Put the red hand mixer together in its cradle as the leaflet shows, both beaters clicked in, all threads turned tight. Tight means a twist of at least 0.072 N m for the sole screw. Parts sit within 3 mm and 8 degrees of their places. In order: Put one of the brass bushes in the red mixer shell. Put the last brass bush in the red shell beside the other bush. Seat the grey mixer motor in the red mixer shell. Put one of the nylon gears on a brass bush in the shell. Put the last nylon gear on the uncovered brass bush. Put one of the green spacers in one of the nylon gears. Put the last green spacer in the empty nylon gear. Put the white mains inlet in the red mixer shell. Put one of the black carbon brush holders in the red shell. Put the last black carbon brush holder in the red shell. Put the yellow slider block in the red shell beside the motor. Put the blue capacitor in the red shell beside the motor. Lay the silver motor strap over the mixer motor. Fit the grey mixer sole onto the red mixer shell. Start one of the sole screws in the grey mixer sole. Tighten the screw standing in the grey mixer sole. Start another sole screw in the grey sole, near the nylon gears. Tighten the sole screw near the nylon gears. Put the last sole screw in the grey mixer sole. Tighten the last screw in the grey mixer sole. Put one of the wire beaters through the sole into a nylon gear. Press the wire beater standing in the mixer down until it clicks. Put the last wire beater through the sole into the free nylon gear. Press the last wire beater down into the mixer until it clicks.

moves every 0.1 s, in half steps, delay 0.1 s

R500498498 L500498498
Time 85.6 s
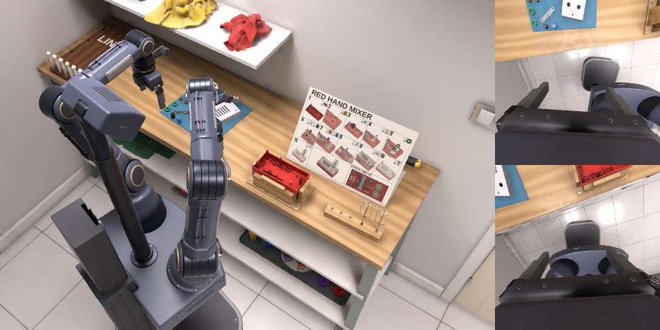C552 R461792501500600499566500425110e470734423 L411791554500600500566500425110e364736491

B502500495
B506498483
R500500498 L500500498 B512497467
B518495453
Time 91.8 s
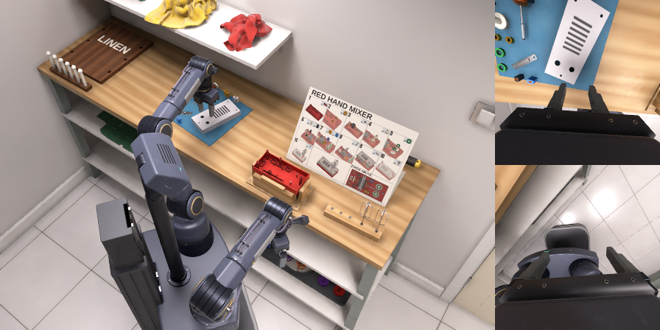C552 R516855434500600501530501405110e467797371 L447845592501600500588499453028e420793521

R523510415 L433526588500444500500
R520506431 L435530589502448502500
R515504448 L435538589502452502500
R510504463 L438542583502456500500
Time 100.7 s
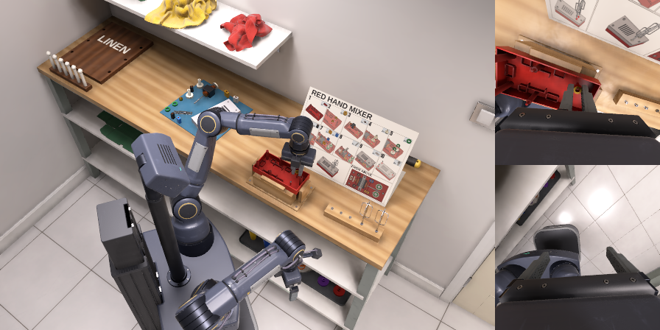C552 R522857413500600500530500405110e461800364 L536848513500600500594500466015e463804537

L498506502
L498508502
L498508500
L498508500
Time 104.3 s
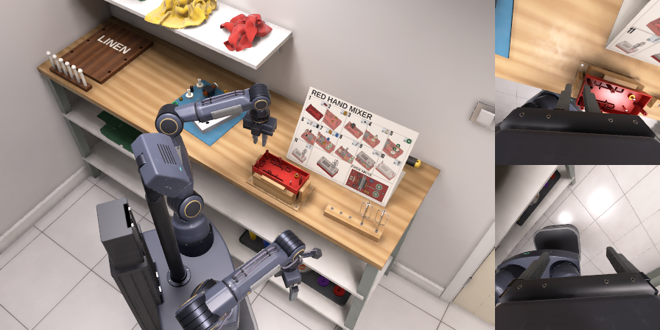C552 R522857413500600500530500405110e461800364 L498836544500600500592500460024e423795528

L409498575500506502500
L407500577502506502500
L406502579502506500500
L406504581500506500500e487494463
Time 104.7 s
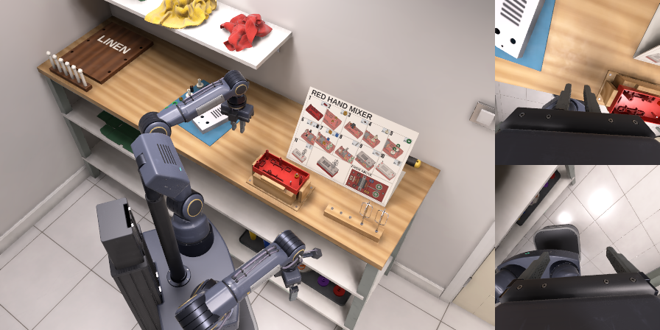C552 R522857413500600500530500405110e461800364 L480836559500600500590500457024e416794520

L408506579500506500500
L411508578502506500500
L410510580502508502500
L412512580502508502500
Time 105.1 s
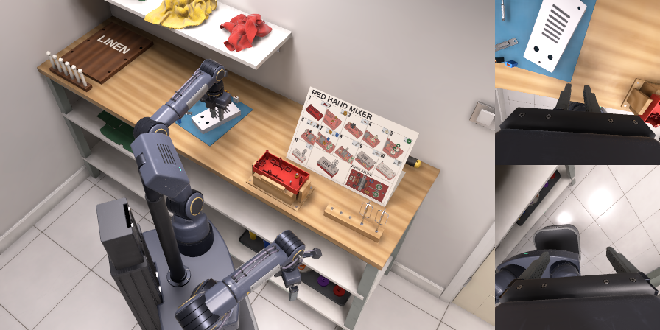C552 R522857413500600500530500405110e461800364 L458838578501600500588499452024e415793515

L412514582502506502500
L412516582500506500500
L413520584500506500500
L417522585502506500500
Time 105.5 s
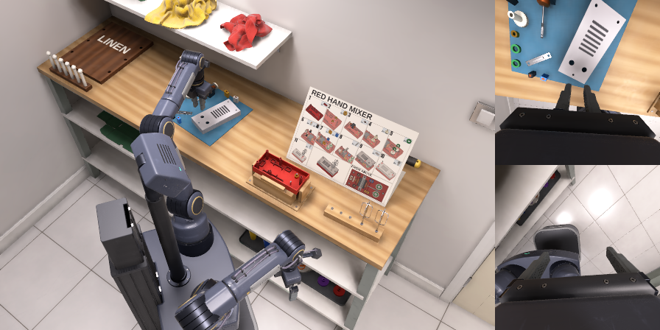C552 R522857414500600500530500405110e461800364 L439842596501600499585499448024e420793521

L419526588502506502500
L423532588502506502500
L429540590
L439546588502504500500
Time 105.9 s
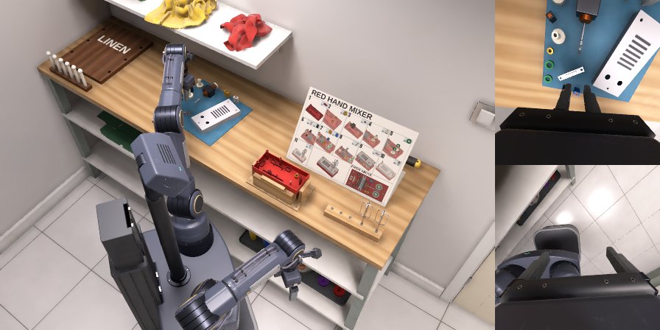C552 R522857414500600500530500405110e461800364 L422849615500600500583500445024e427798538

L455554583
L476558567500504500500
L495552546
L503538525
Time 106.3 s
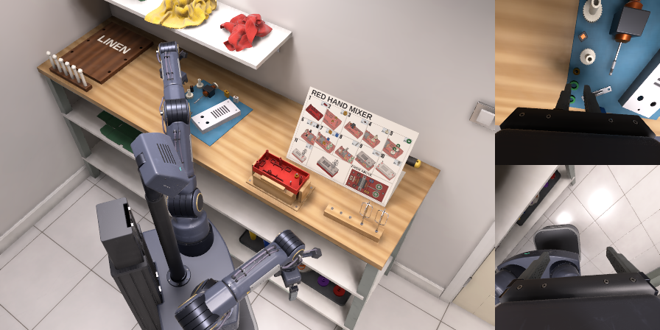C552 R522857414500600500530500405110e461800364 L415861630500600499582500443024e429808554

L506522509
L504508501
hold
hold
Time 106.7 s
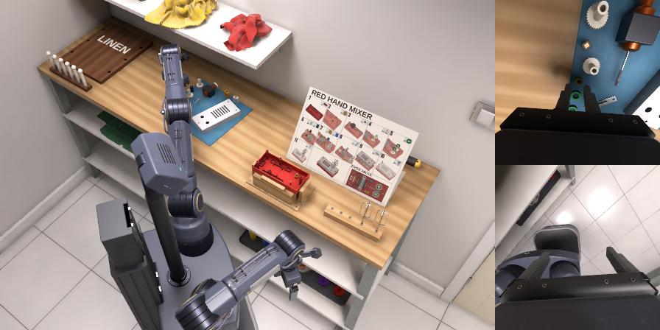C552 R522857414500600500530500405110e461800364 L416864632500600500582500443024e430809555

hold
hold
hold
L501498496
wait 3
L498492500500508500500
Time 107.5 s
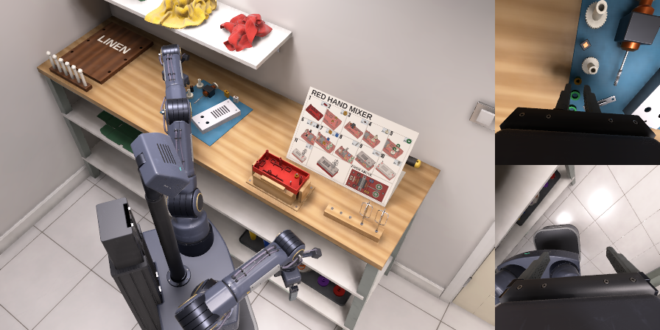C552 R522857414500600500530500405110e461800364 L416864631500600500582500443024e430809555

L500484500500518500500
L502480500500528500500
L502480500502538500500
L504486503502540500500
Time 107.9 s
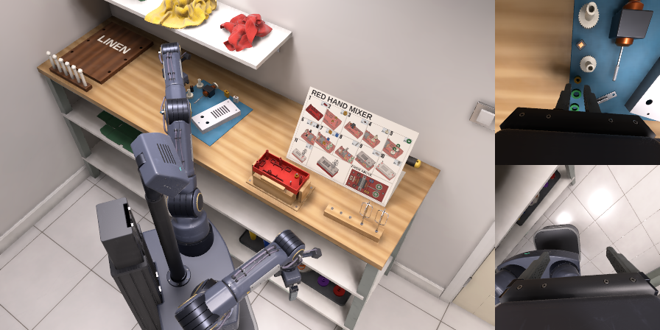C552 R522857414500600500530500405110e461800364 L417861632500600500572500430024e429809555

L505494505500538500500
L505506505500534500500
L502514502500532500500
L500516500500522500500
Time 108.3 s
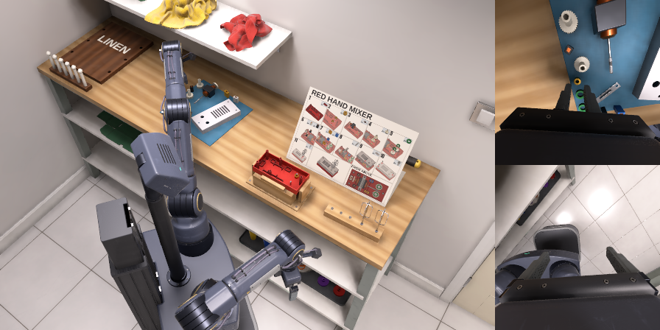C552 R522857414500600500530500405110e461800364 L418861633500600501549501413024e429810556

L500516500500510500500
L500510498500504500500
hold
hold
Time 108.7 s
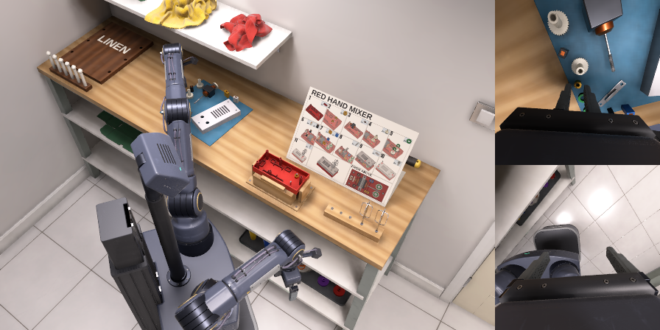C552 R522857414500600500530500405110e461800364 L418864633500600500542500409024e429810556

hold
L500510500
L500522500
L500524498
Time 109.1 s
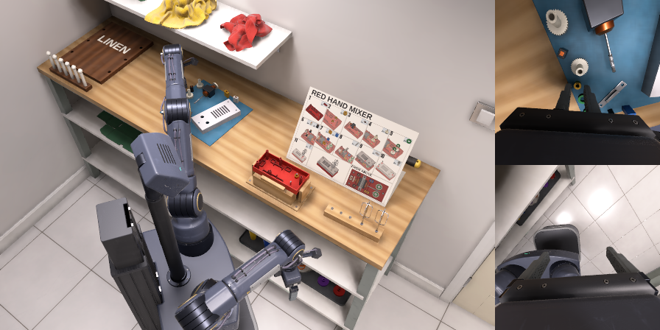C552 R522857414500600500530500405110e461800364 L418866633500600500542500409024e429810556

L498520498
L498510498
hold
hold
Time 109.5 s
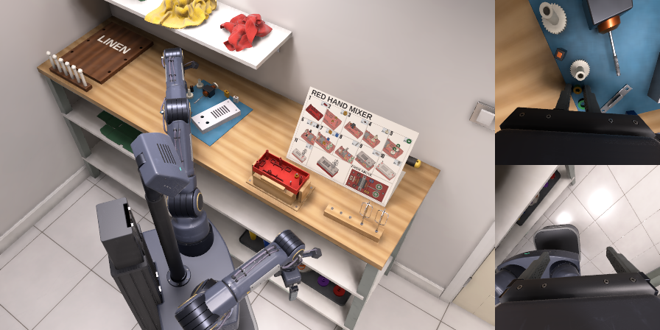C552 R522857414500600500530500405110e461800364 L418869633500600500542500409024e429810556

L500498500500500500489
hold
hold
hold
hold
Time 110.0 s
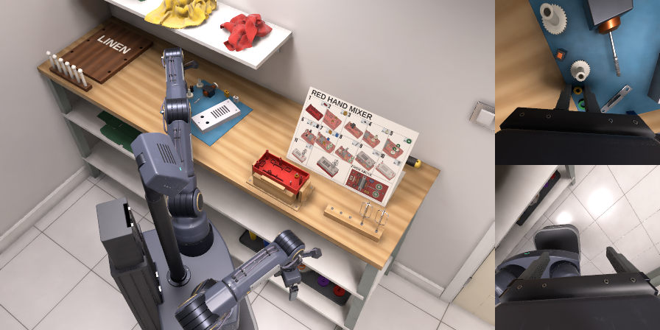C552 R522857414500600500530500405110e461800364 L418869633500600500542500409016e429810556

L498498498500500500496
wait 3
L500498498
hold
hold
L500482498
L501470496
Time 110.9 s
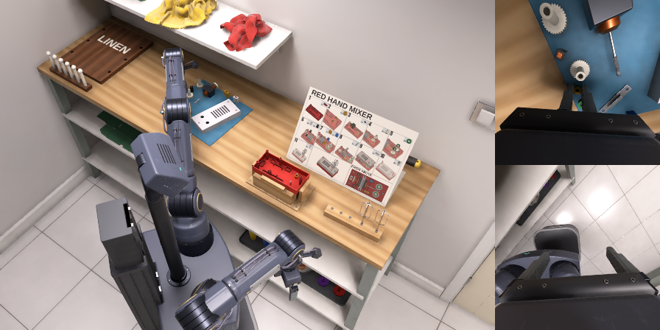C552 R522857414500600500530500405110e461800364 L418868633500600500542500409015e429810556

L508472481
L518480461
L534482433500498500500
L549482412
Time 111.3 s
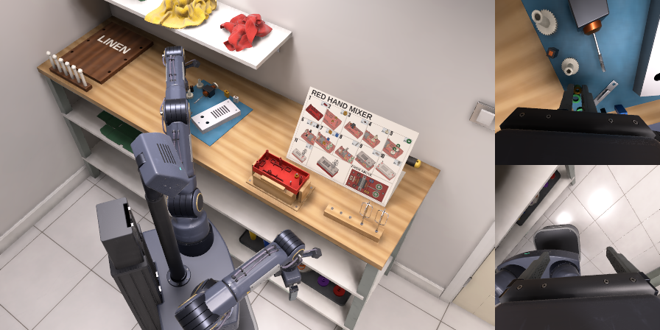C552 R522857414500600500530500405110e461800364 L422863625500600500543500410015e429803547

L557482399500498500500
L564482397500496500500
L567482399
L571482400498496500500
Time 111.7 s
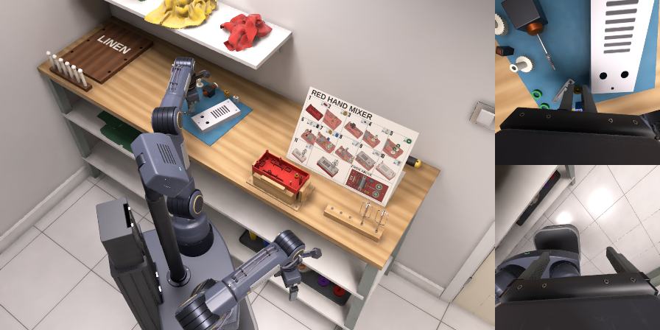C552 R522857414500600500530500405110e461800364 L436860603499600501544501410015e422794526

L572482405498494500500
L576480405498492498500e470494445
L581480404498492498500e475496454
L580480408498492500500e478500467
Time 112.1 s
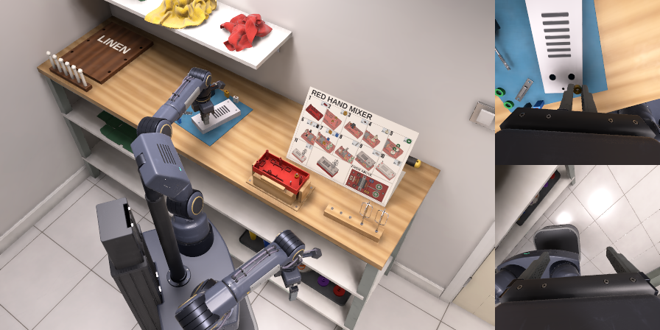C552 R522857414500600500530500405110e461800364 L450856585500600501549501413015e416792516

L581478410498494500500e482502480
L583478413498494500500
L588478410498492500500
L587478412498492498500
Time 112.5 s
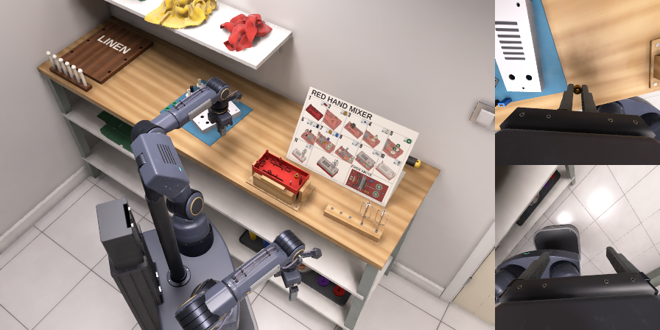C552 R522857413500600500530500405110e461800364 L471851563499600501554501416015e412793511

L587478414498492498500
L586476418498492500500
L590476416498492500500
L588478418498494498500
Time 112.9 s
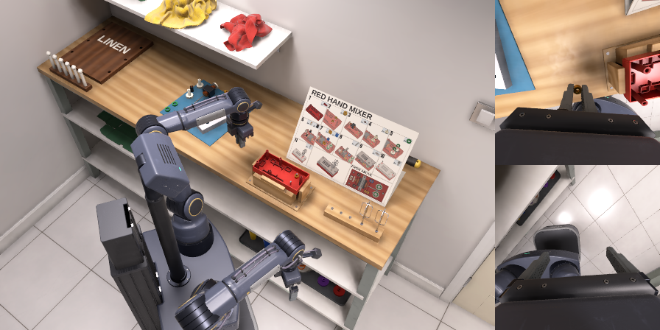C552 R522857413500600500530500405110e461800364 L487847546499600501558501418015e414793517

L588478418498494498500
L590478418500494500500
L588480418500494500500
L589482416
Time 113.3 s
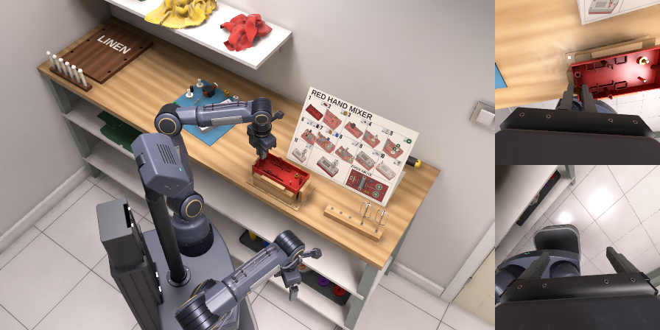C552 R522857414500600500530500405110e461800364 L509842526499600501562501421015e434797536

L584488419498496498500
L581496421
L567510432
L550524447500498500500e570520496
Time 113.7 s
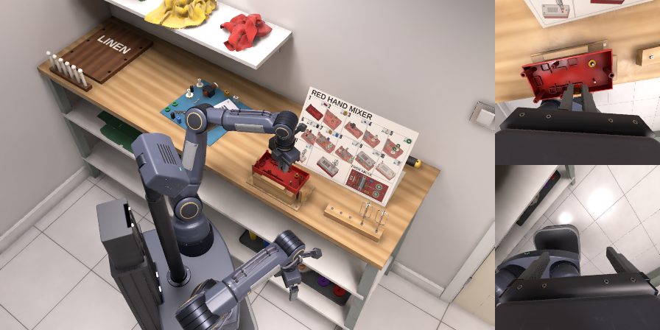C552 R522857413500600500530500405110e461800364 L527841509500600501563501422015e457802538

Re503504495 L526530471
L508528491
L498518500
hold
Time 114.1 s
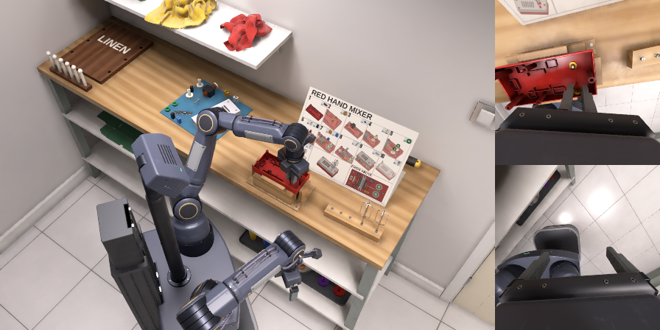C552 R522857413500600500530500405110e462801363 L530847505500600501564501423015e462804538

hold
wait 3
L497498504
hold
hold
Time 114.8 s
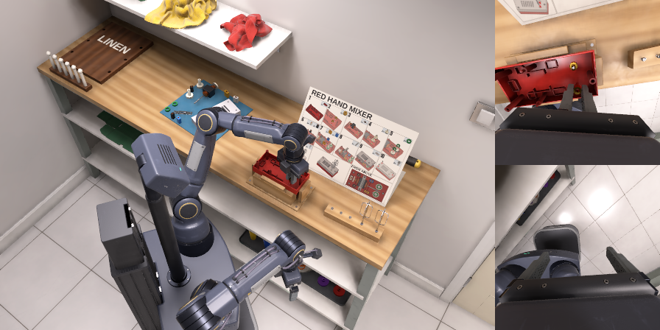C552 R522857413500600500530500405110e462801364 L530847505500600500564501423015e462804539

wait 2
L496500499
hold
L498502500
L498504500
L498504500
